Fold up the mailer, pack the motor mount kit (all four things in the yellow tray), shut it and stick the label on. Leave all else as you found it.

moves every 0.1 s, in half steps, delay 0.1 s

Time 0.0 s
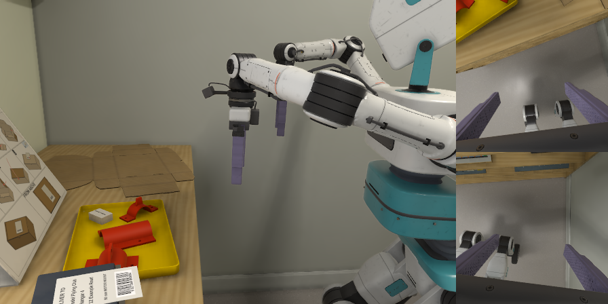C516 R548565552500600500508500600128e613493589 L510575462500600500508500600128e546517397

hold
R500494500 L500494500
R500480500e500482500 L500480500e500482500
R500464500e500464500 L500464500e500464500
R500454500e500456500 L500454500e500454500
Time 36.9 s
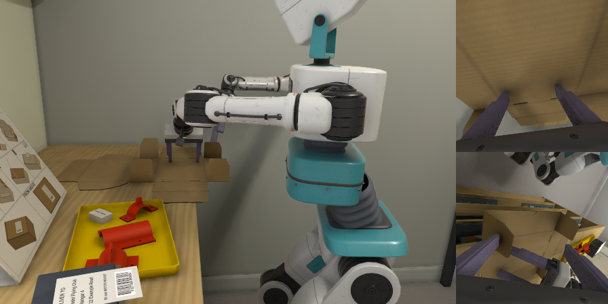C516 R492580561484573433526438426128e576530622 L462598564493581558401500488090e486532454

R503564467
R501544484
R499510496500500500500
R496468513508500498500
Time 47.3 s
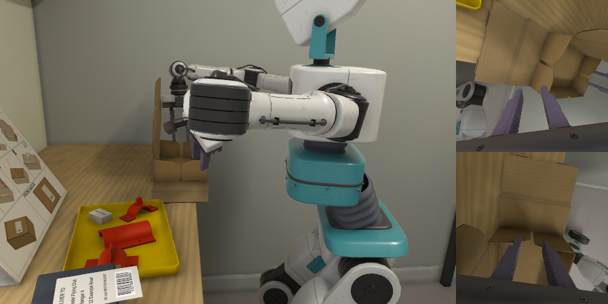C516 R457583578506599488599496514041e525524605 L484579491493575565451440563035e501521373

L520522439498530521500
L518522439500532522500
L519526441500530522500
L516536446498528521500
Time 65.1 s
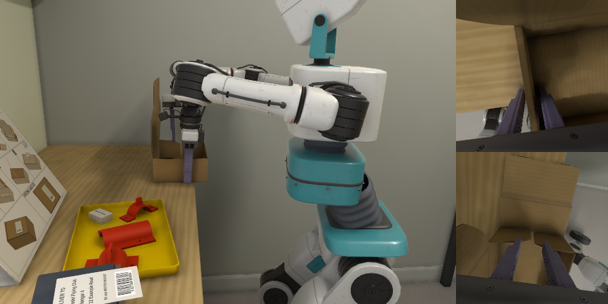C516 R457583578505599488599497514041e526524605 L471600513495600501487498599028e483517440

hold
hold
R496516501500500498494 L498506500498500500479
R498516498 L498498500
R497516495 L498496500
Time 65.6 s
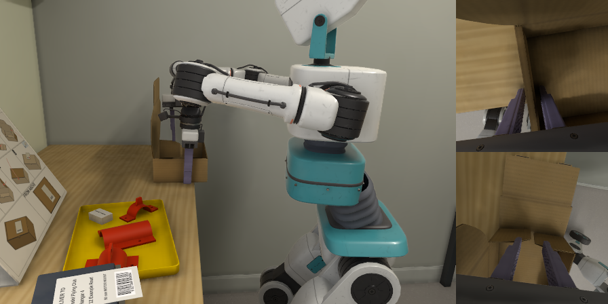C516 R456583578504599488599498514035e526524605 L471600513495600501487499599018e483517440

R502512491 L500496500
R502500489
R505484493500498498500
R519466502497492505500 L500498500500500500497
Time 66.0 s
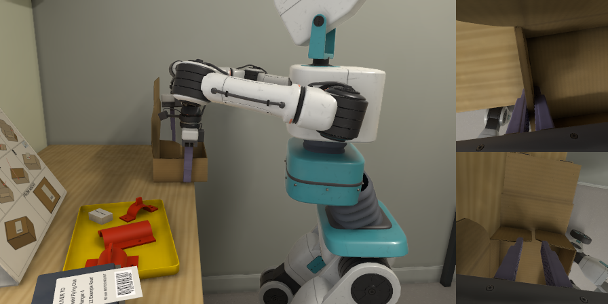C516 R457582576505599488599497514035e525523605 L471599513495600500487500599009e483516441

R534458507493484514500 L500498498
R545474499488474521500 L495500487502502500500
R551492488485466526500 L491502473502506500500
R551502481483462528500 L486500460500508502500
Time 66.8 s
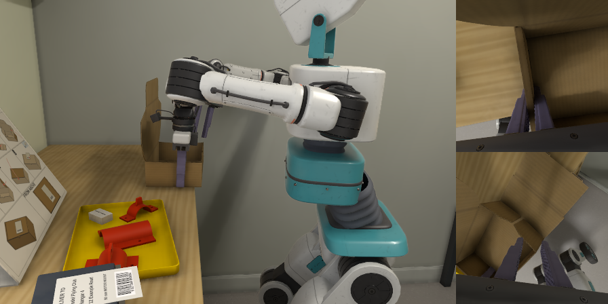C516 R477577572480591465576537553035e561527621 L466599499495600501497499600009e482514426

R556530487483464526500 L479500437500512500500
R555536489485466526500 L479500439500512500500
R552536494487468525500 L480500441500510500500
R532522498491480516500 L481500445500510500500
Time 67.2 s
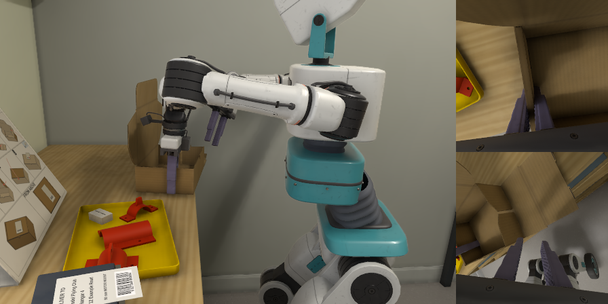C516 R489584570474582449552557564035e580527622 L461599485495600501506499600009e483515414

R512508500 L482500451500510500500
L486500460500508500500
L490500469500506500500
L494500483
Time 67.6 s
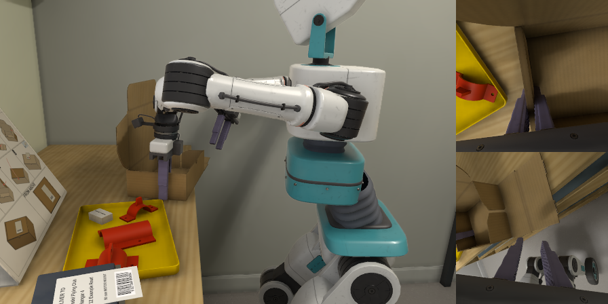C516 R491585569473580447549559564035e582527622 L458599476495600501513499599009e484515406

R498500500
hold
hold
hold
hold
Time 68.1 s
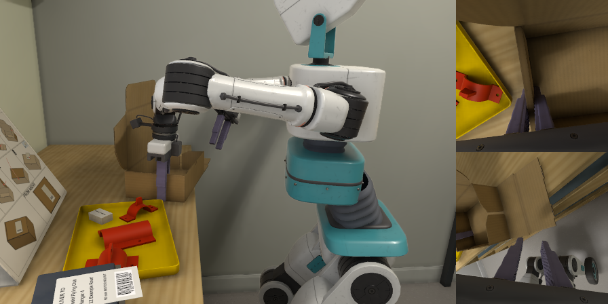C516 R491585570473580447549559564035e582527622 L458599475495600501513500599009e484515405

R502500498 L500498500
R504498497
R502498498
hold
hold
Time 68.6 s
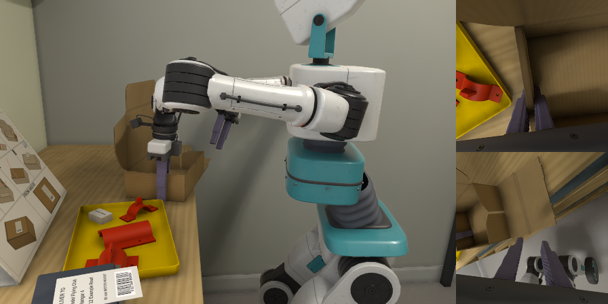C516 R491585569473580447549559564035e582527622 L458599475495600501513500599009e484515405

hold
R507538507498496500500 L500502500
R517578513498494502500 L500504500
R520594516497494505500 L500506500
R520592516497496505500 L500506500
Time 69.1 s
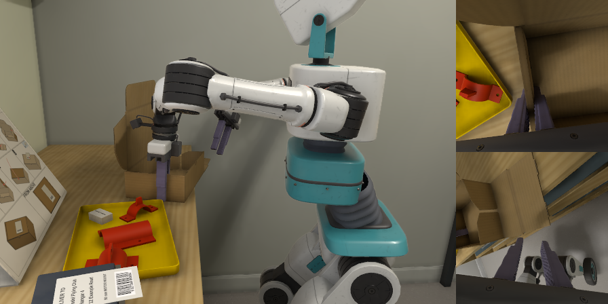C516 R493596571474579445546560565035e583527622 L458600475495600501513500599009e484515405

R518592519499496504500
R511590516499496504500
R483578518499496504500
R451560518
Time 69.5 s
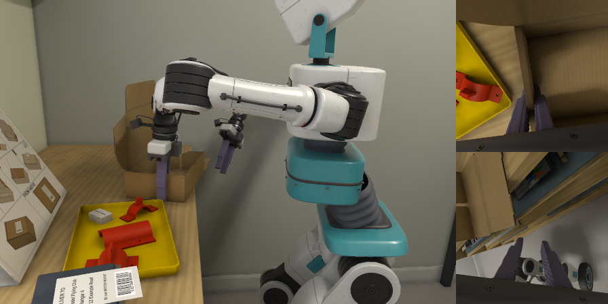C516 R496615574473577442542563565035e579530622 L458600475495600501513500599009e484515405

R429532512
R426500509502500500500e434516497
R453456508502496502500
R483420506503494505500
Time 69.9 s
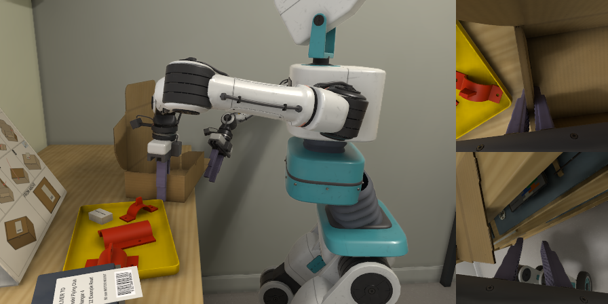C516 R482619577474577442540564566035e567534622 L458600475495600501513500599009e484515405

R500408500503490505500
R500404490503488505500
R498406480501484506500
R498410470501482506500
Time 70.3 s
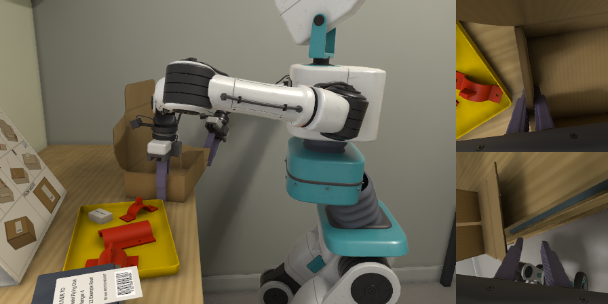C516 R481599576475577442532563570035e571530622 L458600475495600501513499599009e484515405

R496416458499480506500
R493422444499478506500
R492434432499478506500 L500506500500500500500
R492444422497478507500
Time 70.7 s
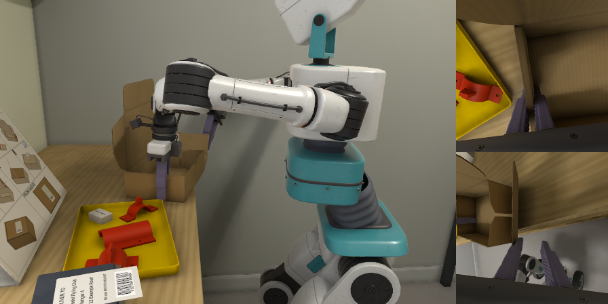C516 R480581566480577439518564575035e566529622 L458600475495600502513499599009e484515404

R493458414496484503500
R494474409498490498500e449492492
R494492418499496496500e454492493
R492510432504498497500e457496490
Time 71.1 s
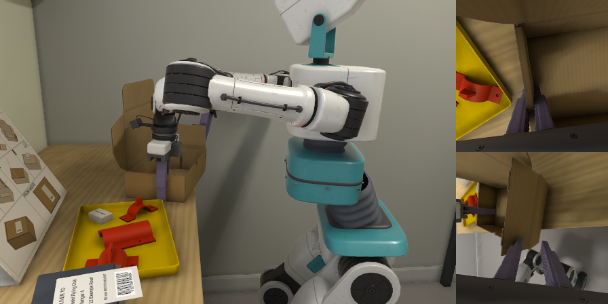C516 R479573548486576436509565575035e556527620 L458600475495600502514499599009e484515405

R492528451510500498500
R493540465518500498500
R498544478530500496500
R498542492540500494500
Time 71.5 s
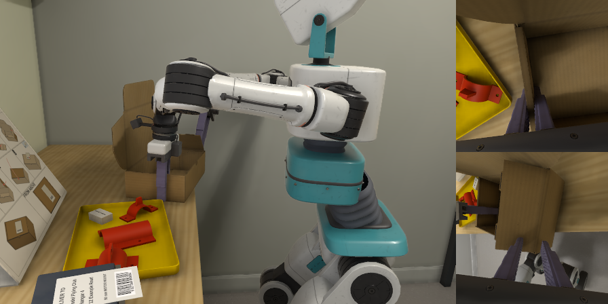C516 R477579537487582444510557581036e546527617 L458600475495600501514500599009e484515405

R500534500544500493500
R498526502545500493500
R498520498545500493500e425466454
R496522493546500495500
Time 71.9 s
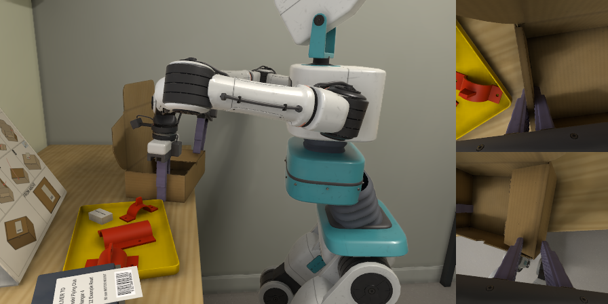C516 R477584536491596472512529595035e532521609 L458600475495600501513500599009e484515405

R494534493542500496500
R496546499536500495500
R498556509533500493500
R500556518531500494497
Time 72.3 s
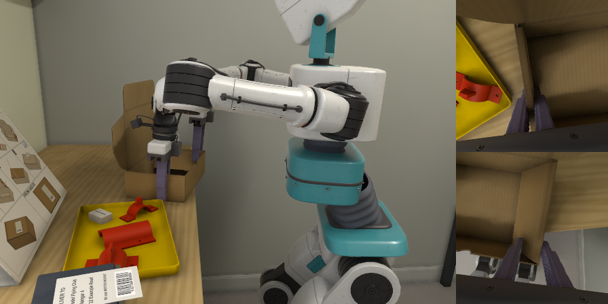C516 R476590535494600500513500599036e518518597 L458600475495600501513500599009e484515405

R499536516520500498500
R500514508
hold
hold
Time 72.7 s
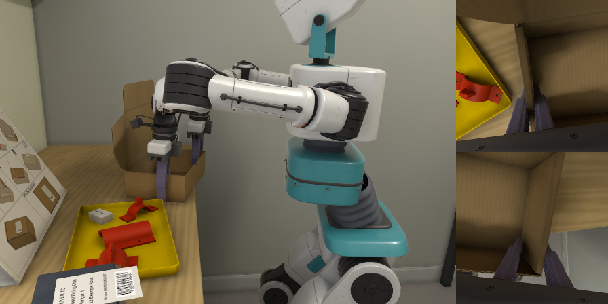C516 R476596537496599511513489599036e515519594 L458600475495600501513500599009e484515405

hold
R500508508504500499496
R500508508504500499509
R500508508506500499490
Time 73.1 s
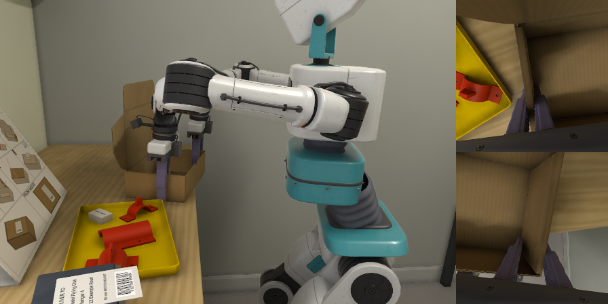C516 R476596537496599511513490599035e515519595 L458600475495600501513500599009e484515405

hold
hold
hold
hold
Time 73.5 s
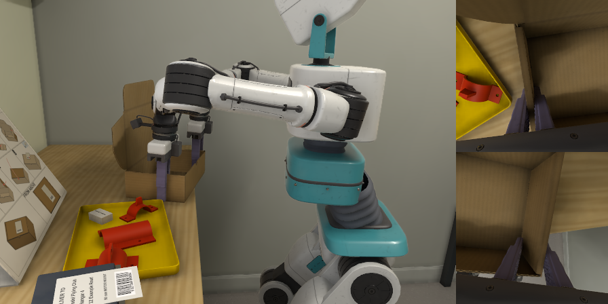C516 R476596537496599511513489599035e515519595 L458600475495600501513500599009e484515405

R499508506506500499490
R501508506508500498490
R501508506508500498490
R501508504510500498490
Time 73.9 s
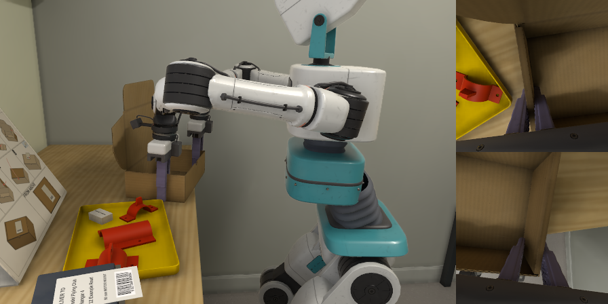C516 R476596537495600508513493599026e517519596 L458600475495600501513500599009e484515405

R500504500504498499490
R500502498496498499490
R500500498492500500490
R500500498490500500490
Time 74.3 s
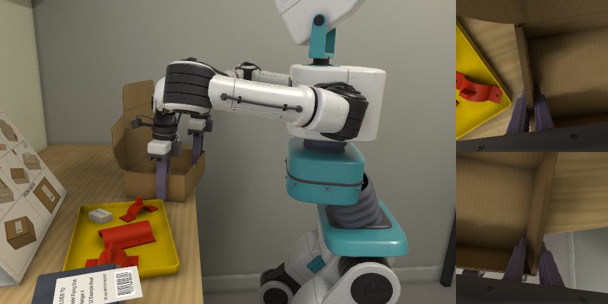C516 R476596537495600503513498599017e520520599 L458600475495600501513500599009e484515405

R500500498492498502492
R500500498498498500493
R500502498512500498494
R500504500524500495495
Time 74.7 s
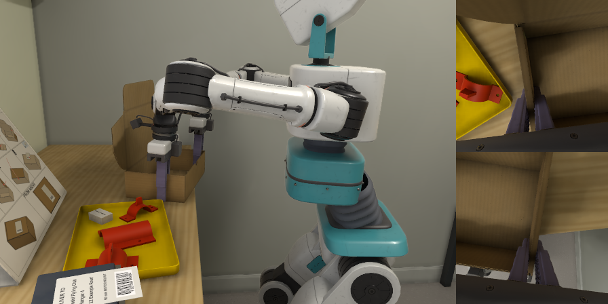C516 R476596538494600499513501599011e520521600 L458600475495600501513500599009e484515405

R498506502530498496494
R501512506534498495494
R501514506532500496493e456486442
R501512504530500496491
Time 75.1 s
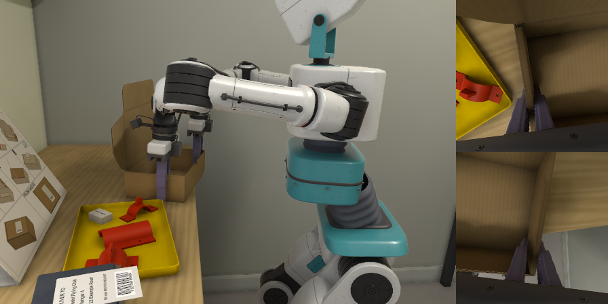C516 R476596539496599515513486598018e514518593 L458600475495600501513499599009e484515405

R500510502524498495490
R500510502518498496490
R502510500516498497490
R502510500516500497490
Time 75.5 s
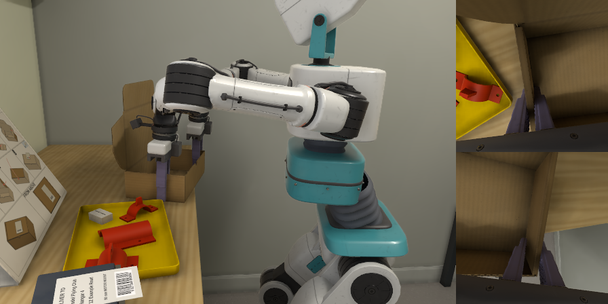C516 R476596539497598520513481597021e513517591 L458600475495600501513500599009e484515405

hold
hold
R502510498514498497510
R502510498514498497507
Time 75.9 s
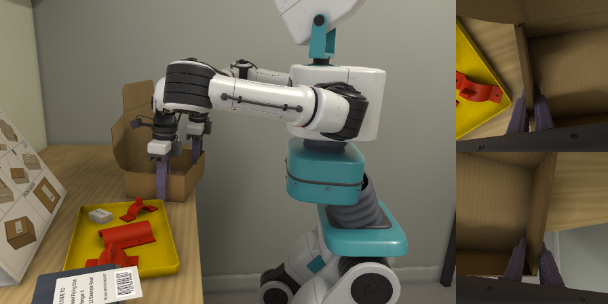C516 R476596540497598521513480597021e513517591 L458600475495600501513500599009e484515405

hold
hold
R498504500
hold
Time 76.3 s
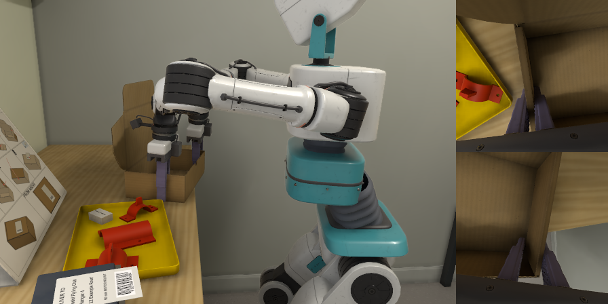C516 R477597539498597525513476596029e511517588 L458600475495600501513500599009e484515405

R497480495498500500500
R497442486488500502500
R490418480482500502500
R480416482484500501500
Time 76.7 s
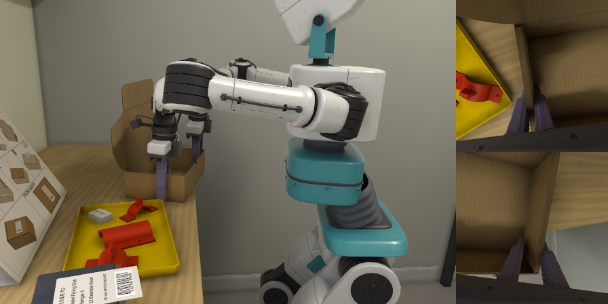C516 R476589538497598520513481597028e513514591 L458600475495600502513499599009e484516404

R464442483488502502500
R444480485
R444512485
R469530486 L505506505498504500504
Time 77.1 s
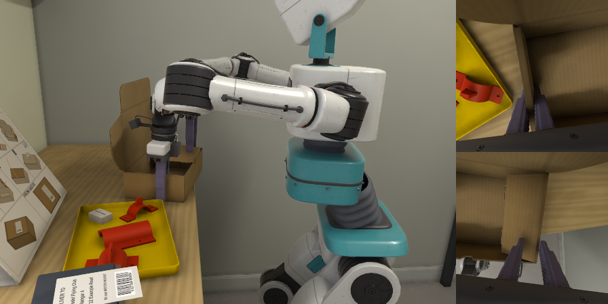C516 R467580536497599514514486598030e511512587 L457600474495600502512498599009e485516404

R491536486496498501500
R494538483
R496538482
R498532482492500502506
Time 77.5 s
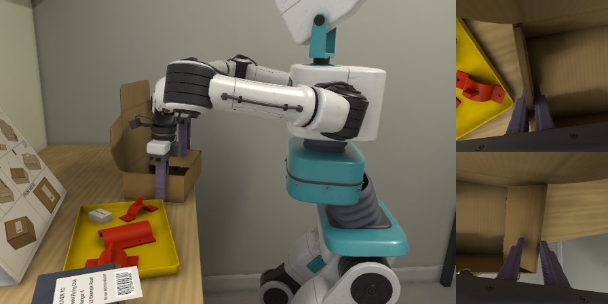C516 R466584536497599516514484598032e510514587 L457600474495600500511500599009e484515405

R498526480
hold
hold
hold
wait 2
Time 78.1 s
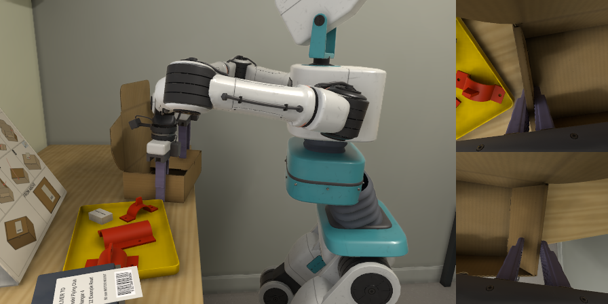C516 R465585536497599516514484598031e510514587 L457600474495600500511500599009e484515405

R502524489480498502510
R505528497470498504503
R505542497476500503500e529524543
R505548497492502502500
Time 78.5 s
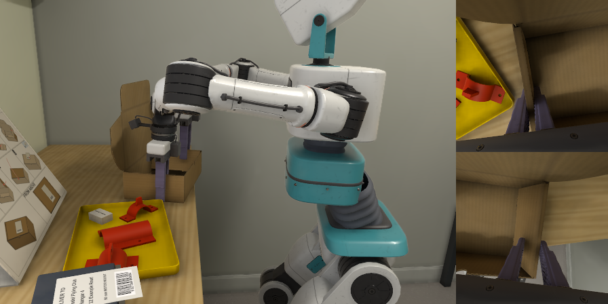C516 R466589536495600503513497599037e515518594 L457600474495600501512500599009e484515404

R506548507510502500500
R504538518520500498500
R503522514
R501510506506500499500
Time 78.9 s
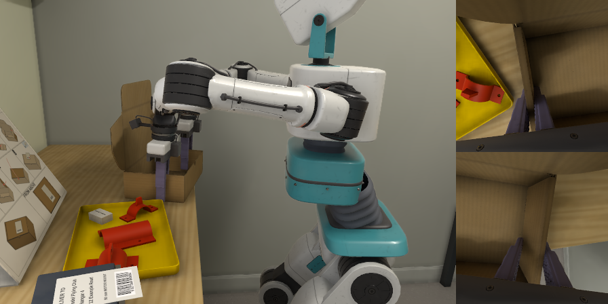C516 R467596538496599512513489598035e512519591 L457600475495600501513500599009e484515405

hold
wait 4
R500500500500500500465
hold
hold
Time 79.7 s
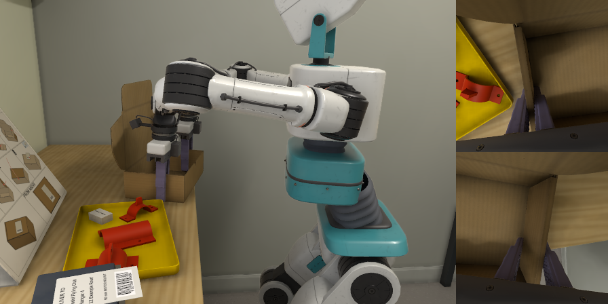C516 R467597538496599513513488598035e512519591 L457600475495600501513500599009e484515405

hold
hold
hold
R498508492506500499500
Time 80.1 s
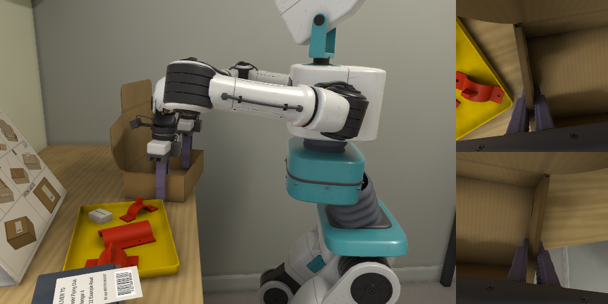C516 R467596540496599510513491599012e514520593 L457600475495600501513500599009e484515405

R500504490500500500500
R500502488494502501500
R500502490492502502500
R500500492492500502500
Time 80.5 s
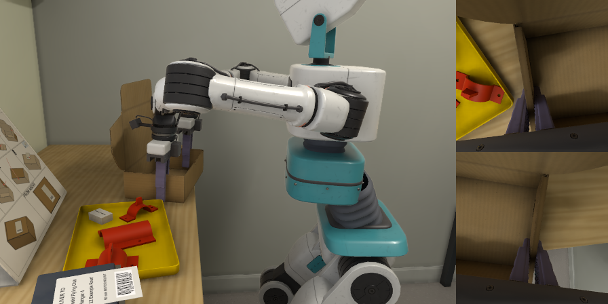C516 R467596539495600502513498599008e517521596 L457600475495600501513500599009e484515404

R498496492490500502500
R499496494
R497496496502500500500
R498498498512500498500
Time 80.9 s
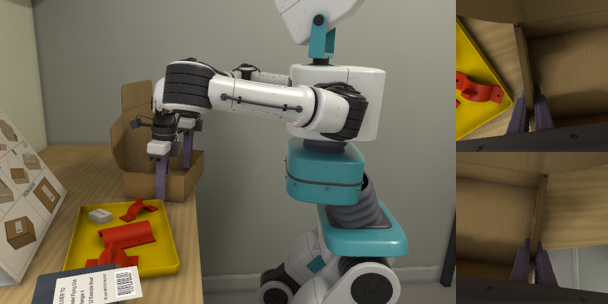C516 R467596539495600501513500599008e517521597 L457600475495600501513500599009e484515404

R498502500522502498500
R500506500526502497500
R500506498514502499500
R499504496498500500500
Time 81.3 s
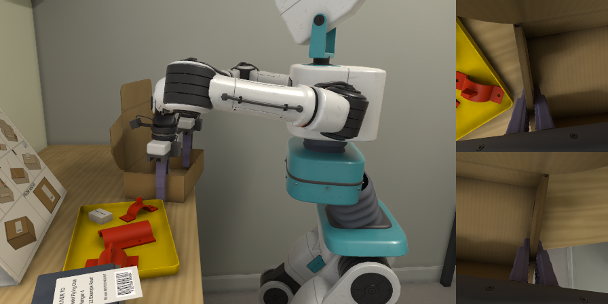C516 R467595539495600507513493599010e515520595 L457600475495600502513499599009e484515404

R499504494492500502500
R499502494492502502500
R499498494494502501500
hold
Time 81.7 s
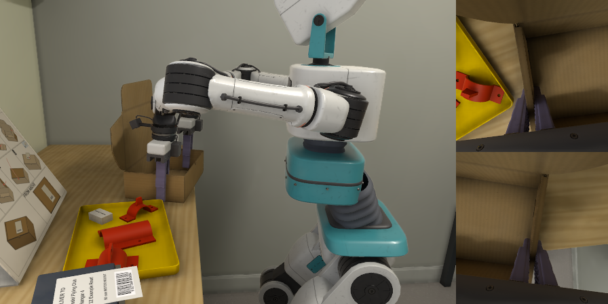C516 R467596539495600500513500599008e517522597 L457600475495600501513500599009e484515404

hold
hold
R498500498506500499500
R499502504518500498500
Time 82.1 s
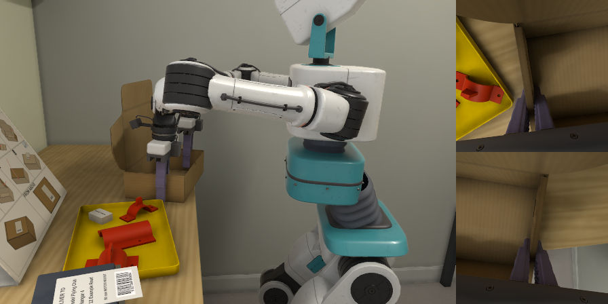C516 R467596539495600501513499599008e517521596 L457600475495600501513499599009e484515404

R501506506528502496500
R502512508536502495500
R502516510538502494500
R502516508534500495500
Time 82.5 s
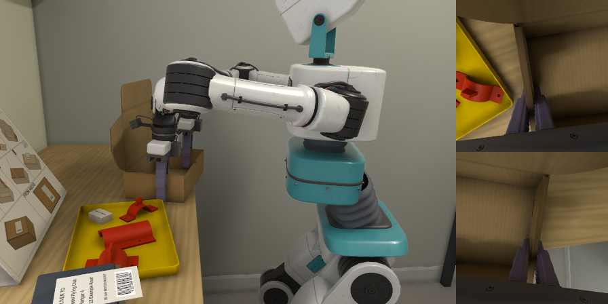C516 R467596540496599513513488598014e512520591 L457600475495600501513499599009e484515405

R501514506528500496500
hold
hold
R500510502516502497509
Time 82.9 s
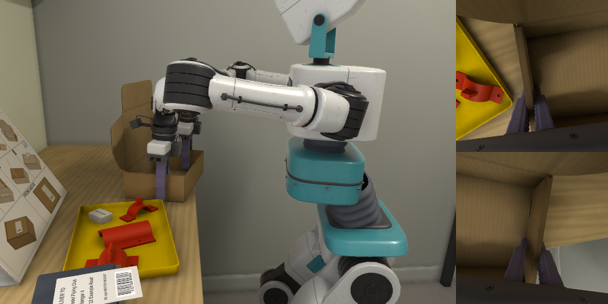C516 R467596540497598520513481597019e511519589 L457600475495600501513500599009e484515405

hold
hold
hold
hold
hold
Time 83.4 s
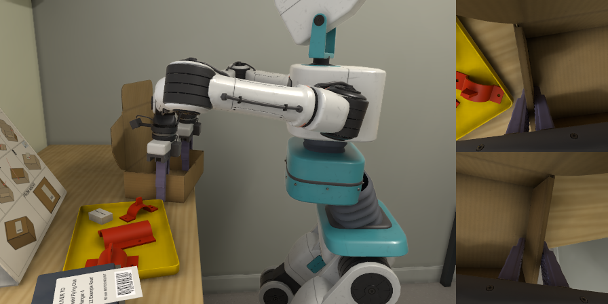C516 R467598540498597523513477597029e509520586 L457600475495600501513500599009e484515405

R500492500504500499500
R498456492494500501500e507474505
R497416484486500503500e517458515
R493404475482500504500
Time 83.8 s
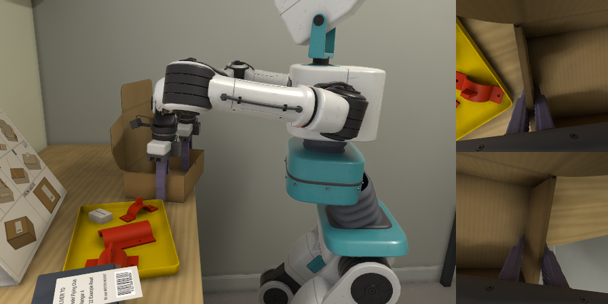C516 R467591539497598522513479597028e511515587 L458600475495600502513499599009e484516404

R489418467484500501500
R491452475
hold
R498496490
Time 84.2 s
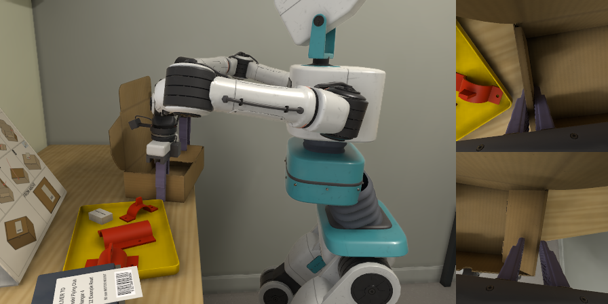C516 R466578536497599514513486598030e511511587 L458600475495600506513495599009e485516402

hold
R500500492496500501505
R503516495492500502500
R506534501486500503500
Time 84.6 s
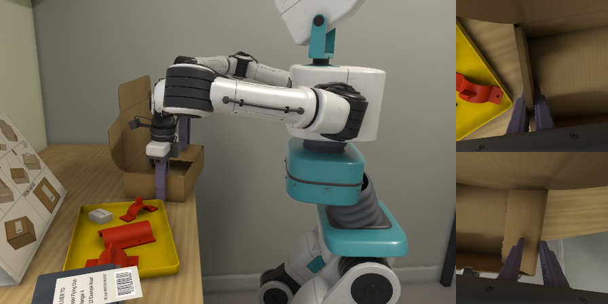C516 R466579535496599512513488598035e512512588 L458600475495600505513496599009e485516403

R505544505484500503500
R505548503484500501500
R502550500488500500500
R500552502496500501500
